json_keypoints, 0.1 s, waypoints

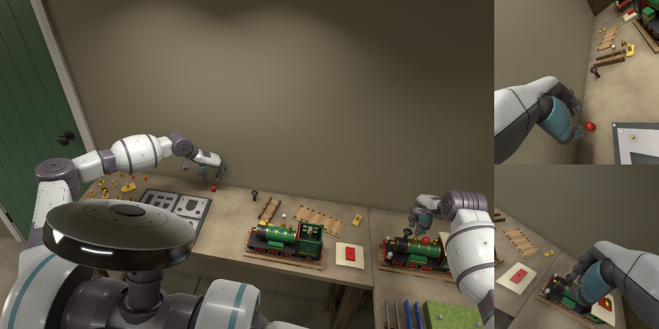R 601 -681 257, 0 0 -100, 100 1 0, 13, tips 22 41 153, 34 75 155, 9 74 154. L 867 97 85, 12 2 -99, -49 87 -4, 29, tips 21 -34 153, 34 -83 155, 9 -83 154. Base. Camera -212 -284 1115, 75 15 -64, 21 -98 1
{"right": {"points": [600.6, -681.1, 376.6, 584.2, -681.6, 256.6, 617.0, -681.3, 256.6], "thumb": [21.5, 41.3, 152.8], "index": [33.9, 74.6, 154.7], "middle": [9.3, 74.4, 154.5]}, "left": {"points": [852.6, 95.1, 203.6, 855.4, 118.5, 83.5, 879.3, 76.1, 85.7], "thumb": [21.2, -33.8, 153.0], "index": [33.9, -82.8, 154.8], "middle": [9.3, -82.9, 154.3]}, "base": [0.0, 0.0, 0.000]}

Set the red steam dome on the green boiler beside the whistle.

{"right": {"points": [600.6, -681.9, 376.0, 583.5, -681.9, 256.1, 616.2, -681.2, 255.9], "thumb": [20.8, 41.0, 152.9], "index": [33.9, 74.2, 154.7]}, "left": {"points": [851.9, 95.1, 186.8, 855.2, 118.8, 66.7, 879.3, 76.3, 68.9], "thumb": [21.4, -33.7, 153.0], "index": [33.9, -82.9, 154.7], "middle": [9.3, -83.2, 154.3]}, "base": [-0.1, 0.4, 0.000]}
